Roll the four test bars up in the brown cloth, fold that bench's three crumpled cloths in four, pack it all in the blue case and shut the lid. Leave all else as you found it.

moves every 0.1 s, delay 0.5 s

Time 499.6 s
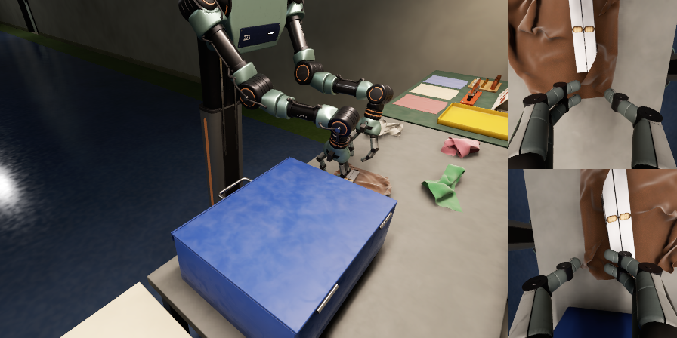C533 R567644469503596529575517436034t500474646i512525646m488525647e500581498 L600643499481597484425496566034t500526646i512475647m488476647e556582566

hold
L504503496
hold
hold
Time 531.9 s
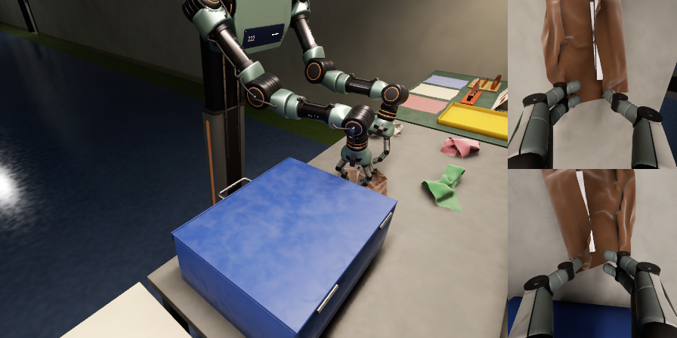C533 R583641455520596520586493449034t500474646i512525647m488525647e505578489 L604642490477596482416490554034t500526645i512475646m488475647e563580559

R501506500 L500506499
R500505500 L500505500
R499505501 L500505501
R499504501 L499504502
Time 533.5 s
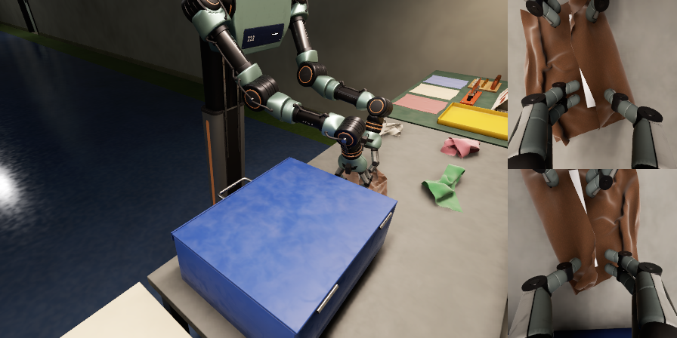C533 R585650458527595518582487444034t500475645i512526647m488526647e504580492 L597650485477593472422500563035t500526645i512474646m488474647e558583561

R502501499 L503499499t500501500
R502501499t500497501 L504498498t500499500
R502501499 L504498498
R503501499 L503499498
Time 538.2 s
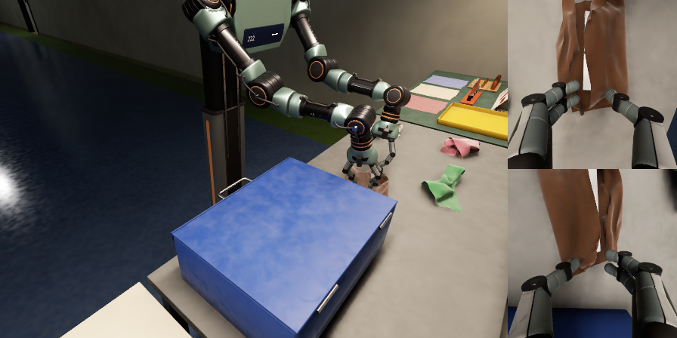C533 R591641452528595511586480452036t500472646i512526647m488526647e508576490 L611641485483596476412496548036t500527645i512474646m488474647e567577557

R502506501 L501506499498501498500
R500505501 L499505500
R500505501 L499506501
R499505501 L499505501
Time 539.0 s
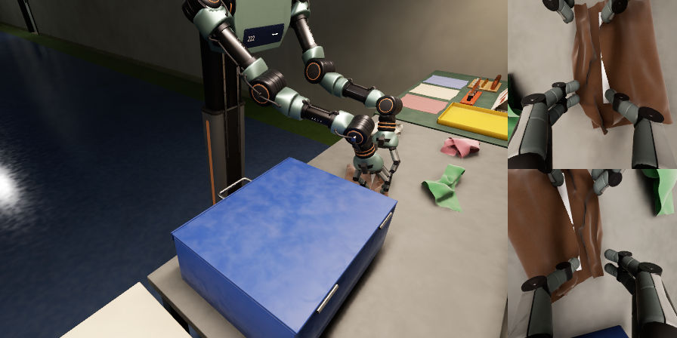C533 R601647453541591505579468447036t500472646i512526647m488526647e510575490 L614649478495593464418516554036t500527645i512474646m488474647e565578558

hold
Lt500500501
hold
R497501501 L498501502500500500500
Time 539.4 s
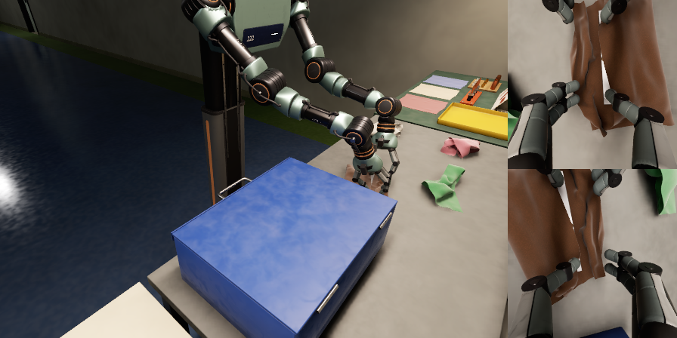C533 R601648453541591505578468447035t500473645i512526647m488526647e510574489 L614649478495593464418516554036t500527645i512474646m488474647e566578558

R496501502 L496502503500500501500
R495501502501500501500t500498501 L494502503
R495501503 L494502503501500501500
R495501502501499501500 L494502503
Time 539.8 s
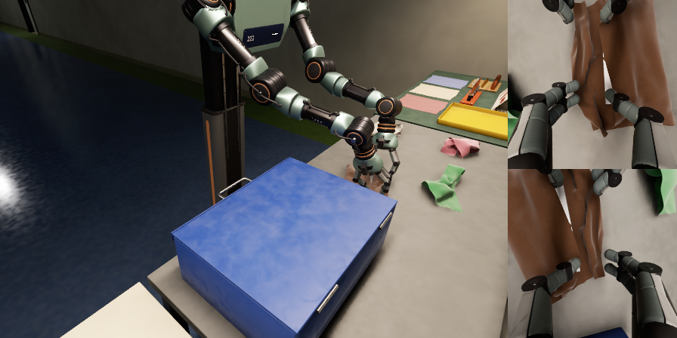C533 R601648453541591505578468447035t500474645i512526647m488526647e510574489 L614649478495593464418516554036t500527645i512474646m488474647e566578558

R494501503501499501500 L494502504501501502500
R494501503t500496501 L493502504
R493501503501500502500 L492501504t500504500
R493501503 L491501504500500502500t500504501
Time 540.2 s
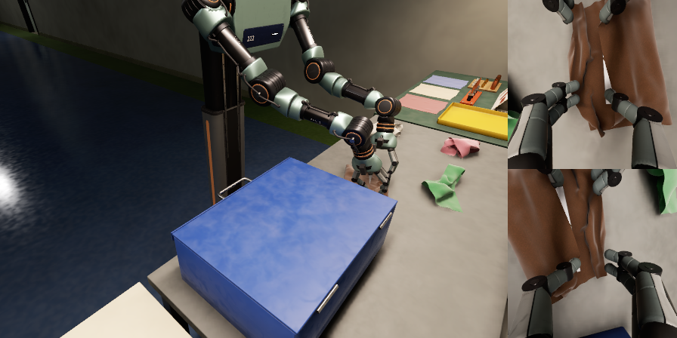C533 R599648453541591506579469447035t500474645i512526647m488526647e510575490 L613649479494593464417515554035t500526646i512474646m488474647e565578558

R493501503t500495501 L492502504501500502500t500505501
R493501503501500501500t500495500 L493501503501500502500
R494501503501499502500 L493501503
R494501502 L493501503500500502500
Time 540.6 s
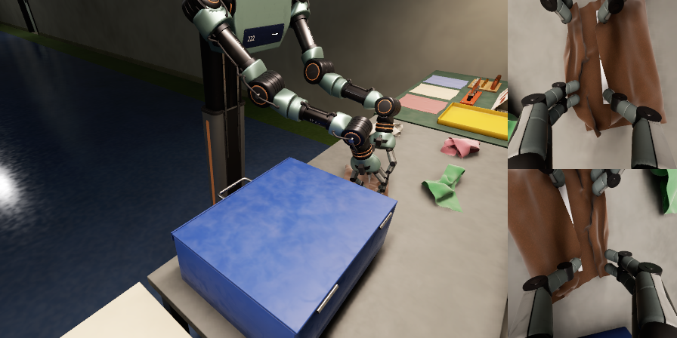C533 R598648454539592508580470447034t500475645i512526647m488526647e509576490 L611650480492593465418513555033t500524645i512474646m488474647e563579559

R494501503501500501500 L492501503
R493501503501500501500 L492501503501501502500
R493501503501500502500 L492501503t500504500
R494500502t500497501 L493501503
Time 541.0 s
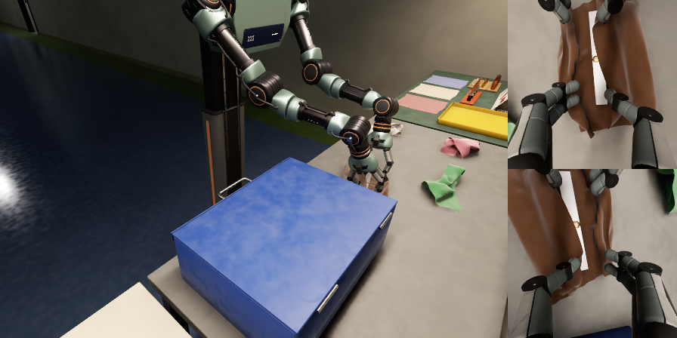C533 R596649455538592509580472447036t500473645i512526647m488526647e508577491 L609650481489593466417511555036t500527645i512474646m488474647e562580559

R495500502501500501500 L493501503501500502500t500504501
R494501502501499501500 L493501504t500503501
R494501503501499501500 L493501504
R494501503501500502500 L492501503500501501500
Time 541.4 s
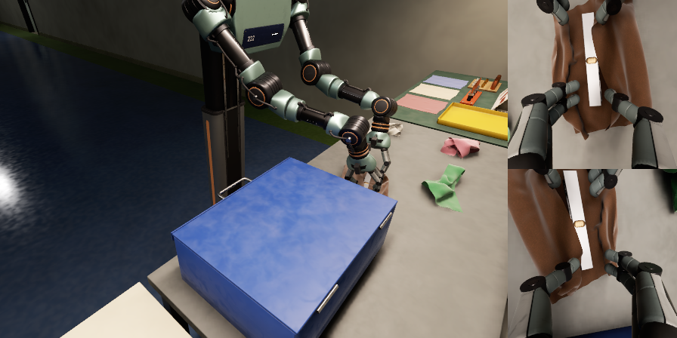C533 R594649456536593510581474447036t500473645i512526647m488526647e507578491 L606650482487593467418508556036t500527645i512474646m488474647e562581560

R493501502 L492501503501501502500t500502501
R494500502501500501500 L493501503
R494500502501500501500 L493501503500500502500
R494501503t500498502 L493501503500500502500
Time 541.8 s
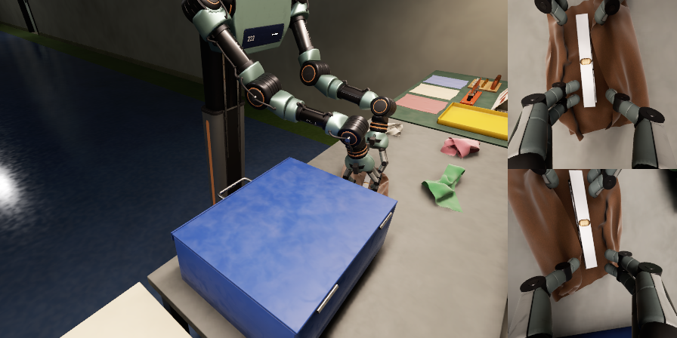C533 R592649456534593511582476447036t500473645i512526647m488526647e506578492 L604650483485593467417507556037t500528645i512474646m488474647e560582560

R494501503501499501500 L493501504
R494501503501499501500 L492501504501500502500t500501500
R494501502501500502500t500496501 L492501503
R494501502 L492502503501501502500m500502500
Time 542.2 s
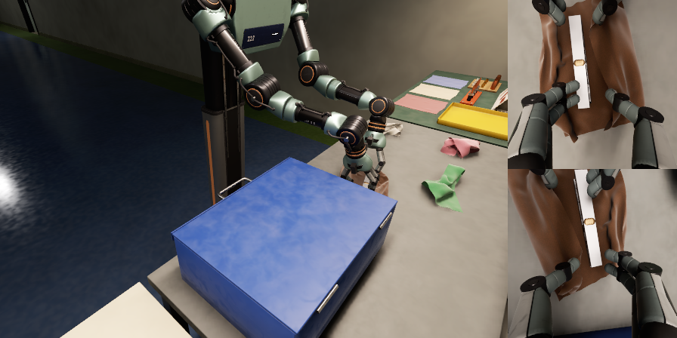C533 R591649457533594513582479447036t500472645i512526647m488526647e505579492 L602650483483593468418504557037t500528646i512474646m488473647e559582561

R494501502501500501500 L492502503501501502500
R494501503501499501500 L492502504
R494501503t500495500 L491502504501500502500m500503500
R495501502500500501500 Lt500501500
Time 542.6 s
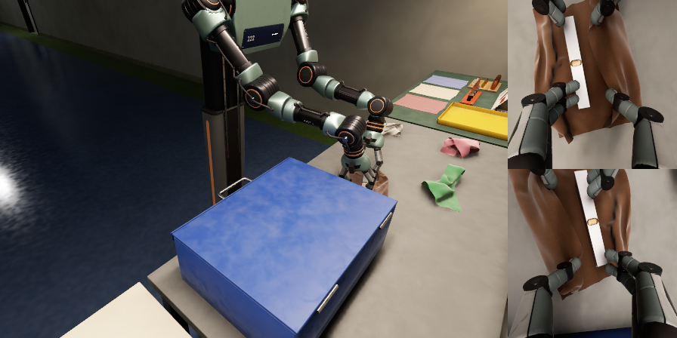C533 R589649458531594514582481447034t500474646i512526647m488526647e505580492 L600650484481593468418502557038t500528646i512474646m488473647e558583561

Lm500503500
Lm500503500
Lt500501501
R499499501t500498501
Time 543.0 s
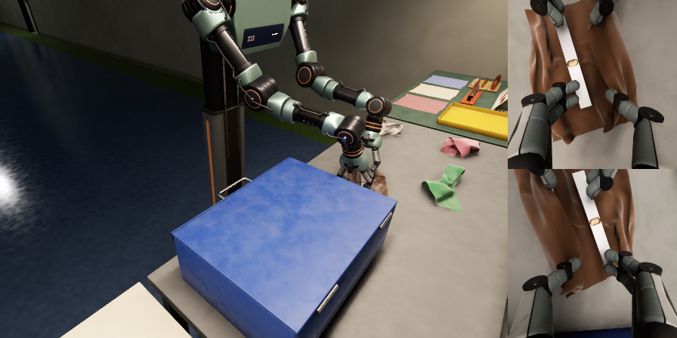C533 R587649458530594515583483447035t500473646i512526647m488526647e504580493 L598650485479593469418501557037t500527645i512474646m488473647e557584562

R498492500500499500500t500499501 L499493504502500502500
R496483498500498501500t500499500 L501484508505498504500t500501500
R493480494500497502500t500501500 L505479511507496504500m500501500
R490483492499495504500t500502500 L507481515509494502500t500499499m500499500
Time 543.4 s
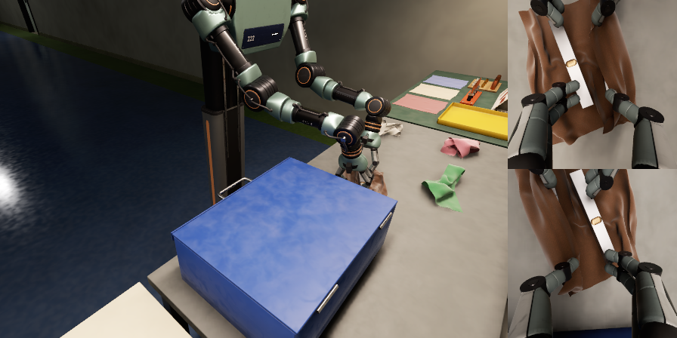C533 R586649458529595515583483447037t500471646i512526647m488526647e504581493 L597651485479593469418500557036t500527645i512474646m488474647e557584562

R488488491499494504500t500502500 L508485517509492501500m500498500
R488490490500494504500 L507488517509491501500t500499500
R491493493500495503500 L505492512507494501500
R495496497
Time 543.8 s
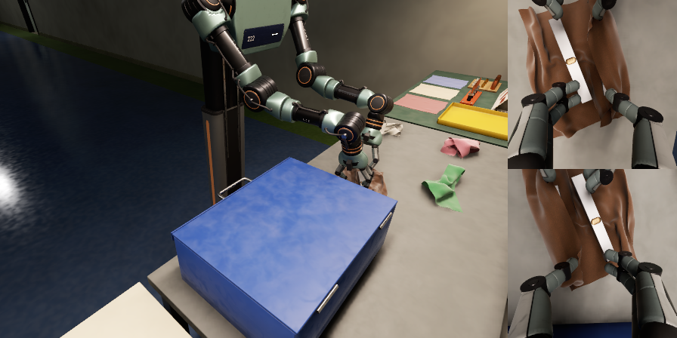C533 R585645457527595516585485449038t500470646i512526647m488526647e503581493 L598646488476594474417493555036t500528646i512474646m488476647e558583561

hold
L499499501
hold
B501495505
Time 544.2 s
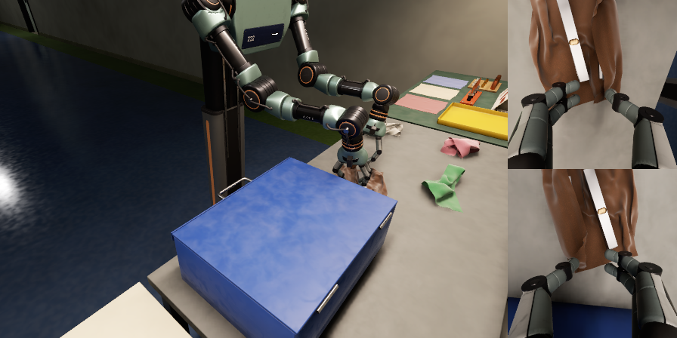C533 R580641453520596517589489456037t500472646i512526647m488526647e504580490 L601641494477596483411486544036t500527645i512474646m488474647e559583562

B503484516
B506470530
R498500497 B509458543
B512448553
B514441560
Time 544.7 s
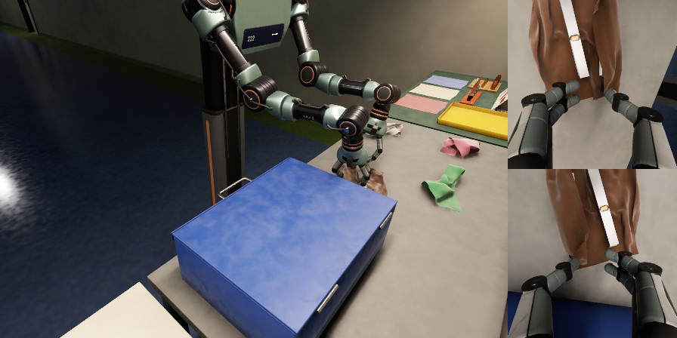C533 R580641453520596517590489457037t500472646i512526647m488526647e503580489 L602641495476596484411486544036t500527646i512474646m488474647e559583561

B515439561
B515440561
B513447555
B510456546
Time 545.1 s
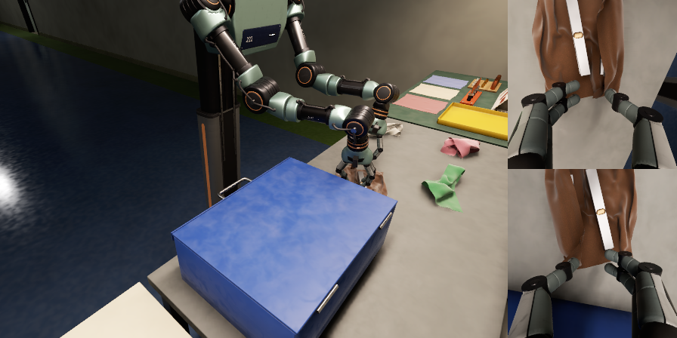C533 R585641452518597519593489466037t500472646i512526647m488526647e505580477 L602641495478596481407486535036t500527646i512474646m488474647e552583555

B507467534
B504481520
hold
hold
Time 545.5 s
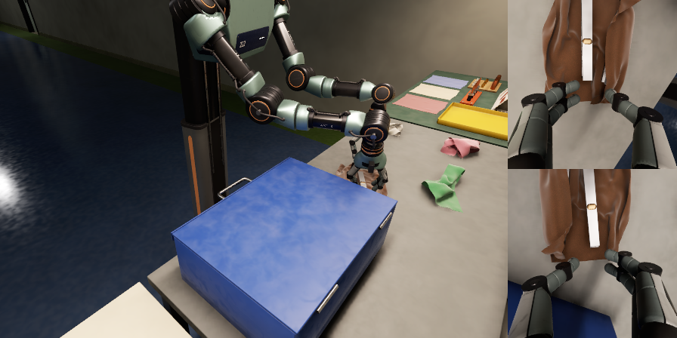C533 R592641446515596522598489483037t500472646i512526647m488526647e510579459 L601641492482596478403486518036t500527646i512474646m488474647e542583545

hold
hold
hold
hold
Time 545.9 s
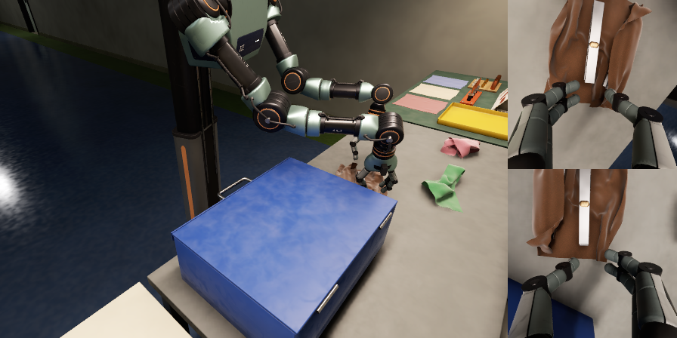C533 R597641445513596524599489491037t500472646i512526647m488526647e512580453 L602641491484596477401486509036t500527646i512474646m488474647e539583540

hold
hold
hold
L506503500500503495500t500499500m500501500
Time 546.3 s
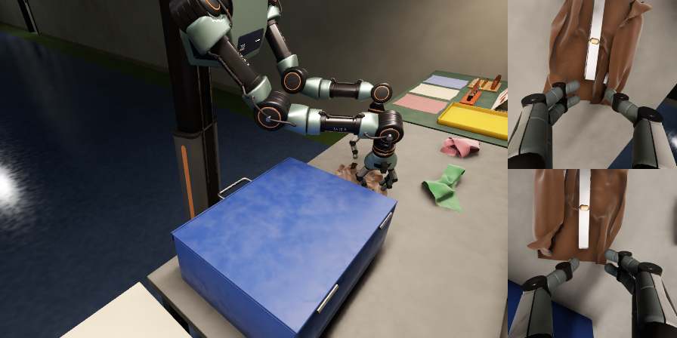C533 R597641447513596523599489491037t500472646i512526647m488526647e512580453 L602641493484596476402486509036t500527646i512474646m488474647e539583540

L513506499500507490500t500494498i500504499m500505499
L516508499500508487500t500497500i500503500m500503500
L516508499500508487500t500495499i500504500m500504499
L515509499500508487500t500489497i500508498m500508498
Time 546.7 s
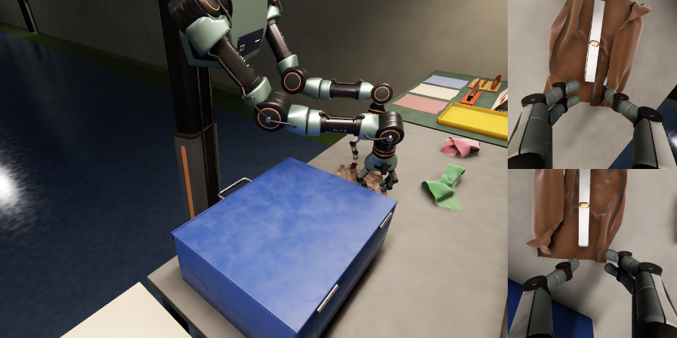C533 R597641446513596523599489491037t500472646i512526647m488526647e512580453 L602641492484596477402486510036t500527646i512474646m488474647e539583540

L515508499500508487500t500501500i500500501m500500501
L515508499500508488500t500504501m500498501
L514508500500507489500
L509507500500504492500
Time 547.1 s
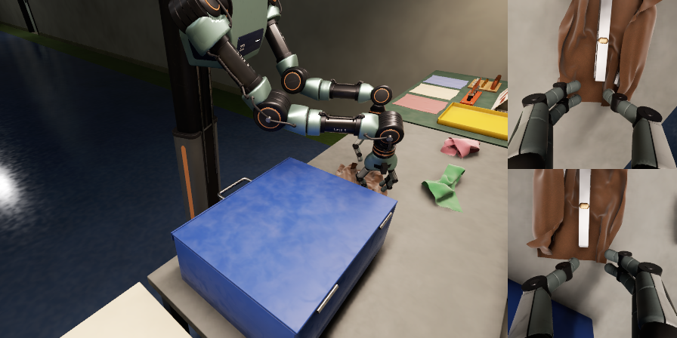C533 R597641446513596523599489491037t500472646i512526647m488526647e512580453 L608644492495597478402499518029t500523645i512476646m488477646e539583540

L502507501
L499506500
L499506500
L500506500
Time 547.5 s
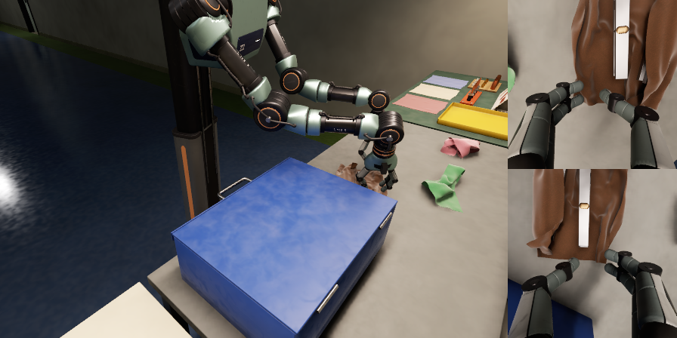C533 R597641446513596523599489491037t500472646i512526647m488526647e512580453 L615648491509597477406516530027t500522645i512478647m488478647e538583540

L499506501
L499506501
L499506501
L499506500
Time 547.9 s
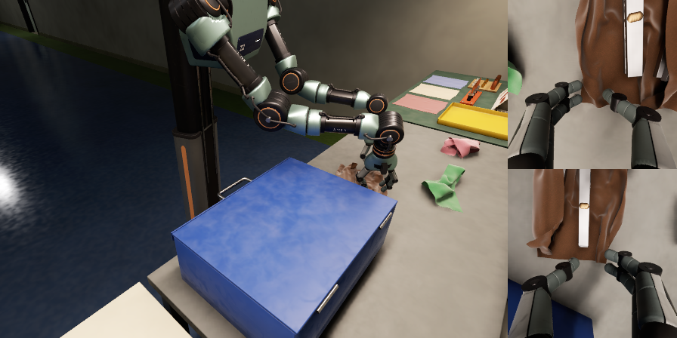C533 R597641446513596523599489491037t500472646i512526647m488526647e512580453 L616651491513596477407520532030t500524645i512477647m488477647e538583540

L499506500
hold
hold
L499501501t500501501
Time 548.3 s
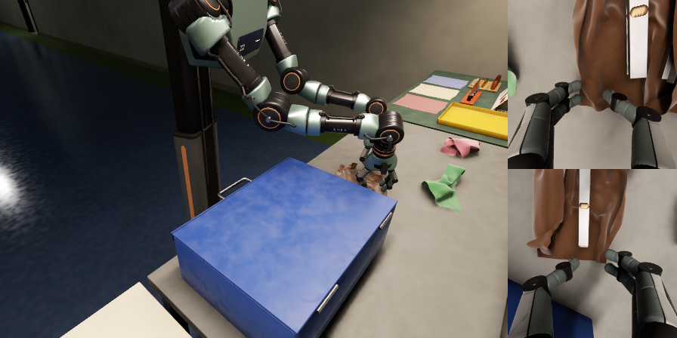C533 R597641446513596523599489491037t500472646i512526647m488526647e512580453 L617654491513596477407520532030t500524645i512477647m488477647e539583540

hold
hold
L500501500
L502501500499501499500t500502501
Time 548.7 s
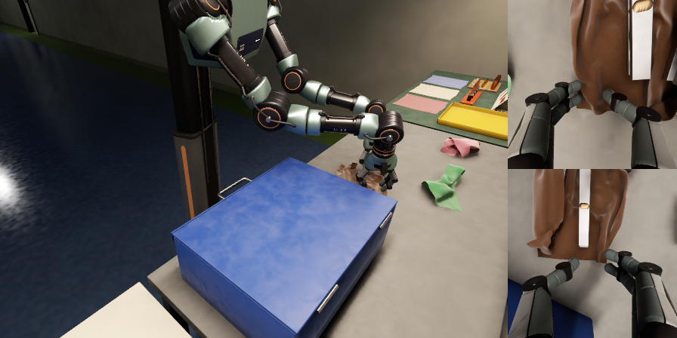C533 R597641446513596523599489491037t500472646i512526647m488526647e512580453 L617656491513596477407520532029t500523645i512477647m488477647e539582540

L503501499
L504502499
L504502499
L504502500
L504502500500499499500
L504502500
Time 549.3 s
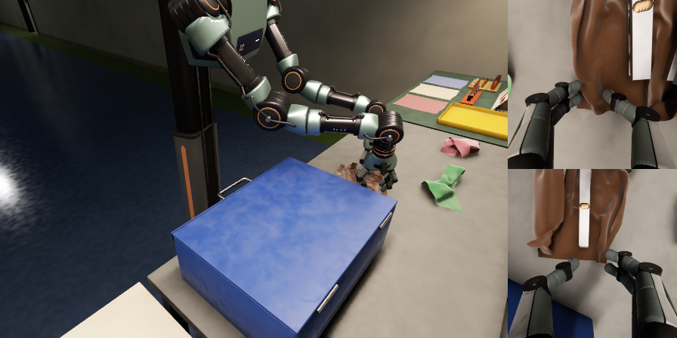C533 R597641446513596523599489491037t500472646i512526647m488526647e512580453 L617656491513596477408521532029t500524645i512477647m488477647e540582540

L503502500
L503502500
L504502500499500498500
L505502500
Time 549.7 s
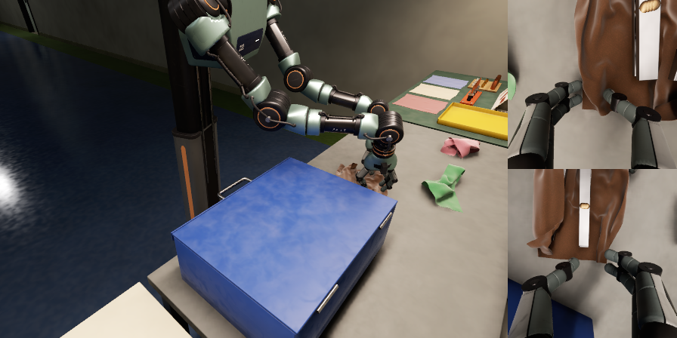C533 R597641446513596523599489491037t500472646i512526647m488526647e512579453 L619656490513596476408521532030t500524646i512477647m488477647e543580540

L504502500
L504502500
L504502500
L504502500500500499500
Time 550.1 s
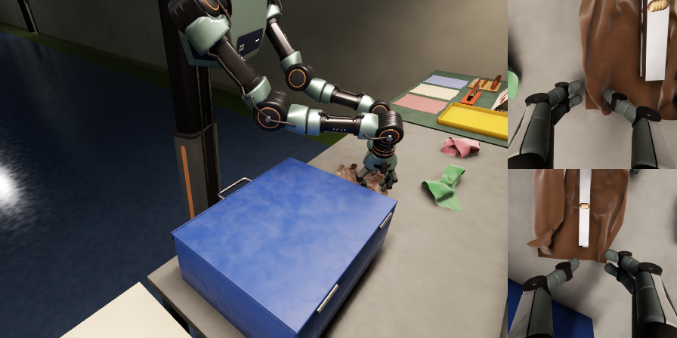C533 R597641446513596523599489491037t500472646i512526647m488526647e512580453 L621656490514596477408521532030t500525646i512477647m488477647e544579539

L504502500t500500501
L503502500500500499500
L503502500
L504502500
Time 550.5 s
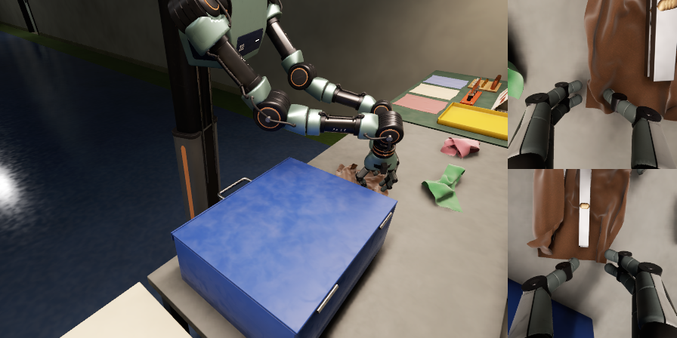C533 R597641446513596523599489491037t500472646i512526647m488526647e512580453 L623655489515596476408522532030t500525646i512477647m488477647e546578539

L503502500
L501502501500500499500t500499500
hold
hold
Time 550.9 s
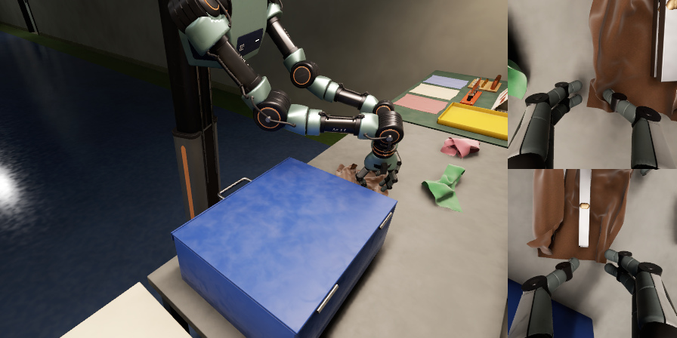C533 R597641446513596523599489491037t500472646i512526647m488526647e512580453 L624655489515596476408523532030t500524646i512477647m488477647e548576538

L495490501500500501500t500504500i500496500m500496500
L489478502500501504500t500515500i500487500m500487500
L481474503499501508500t500516500i500486500m500485500
L475481504500502512500
